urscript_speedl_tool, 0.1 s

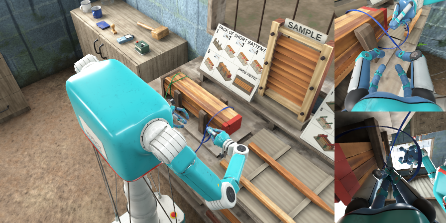R 145 1145 989, -55 13 82, -53 -81 -23, 0, tips 0 -5 125, 5 0 127, 0 6 128, -5 0 127. L 21 1152 1059, 83 42 -37, -2 -64 -77, 36, tips 0 25 123, 24 0 123, 0 -25 123, -25 0 123. Base. Camera 2093, -4 71 70, 100 6 0

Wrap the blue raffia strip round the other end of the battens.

speedl(in_tool([0.052, 0.005, 0.070, -0.33, 0.31, 0.10]), a=5) # right
rq_move(255) # right
set_thumb([0.000, 0.000, 0.000]) # right
set_index([0.000, 0.000, 0.000]) # right
set_middle([0.000, 0.000, 0.000]) # right
set_ring([0.000, 0.000, 0.000]) # right
speedl(in_tool([0.000, 0.000, 0.000, 0.00, 0.00, 0.00]), a=5) # left
rq_move(182) # left
set_thumb([0.000, 0.000, 0.000]) # left
set_index([0.000, 0.000, 0.000]) # left
set_middle([0.000, 0.000, 0.000]) # left
set_ring([0.000, 0.000, 0.000]) # left
set_base([0.000, 0.000, 0.00])
